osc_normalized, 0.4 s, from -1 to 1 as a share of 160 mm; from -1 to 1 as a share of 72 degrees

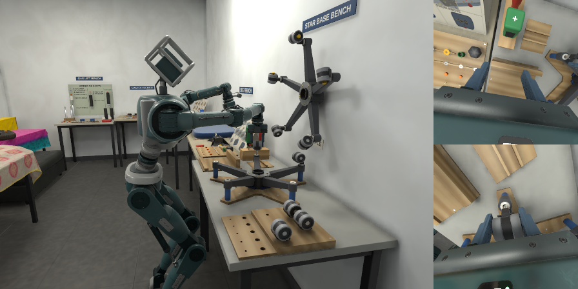R 551 76 155, 1 -1 -100, 95 -32 1, 50. L 475 322 276, 28 0 -96, 0 -100 0, 64. Base. Camera 29 -1299 500, 19 95 -23, 98 -20 0

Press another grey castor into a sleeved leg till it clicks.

[-0.002, 0.003, -0.042, 0.000, 0.000, 0.000, 0.27, 0.000, 0.000, 0.000, 0.000, 0.000, 0.000, -0.16, 0.000, 0.000, 0.000]
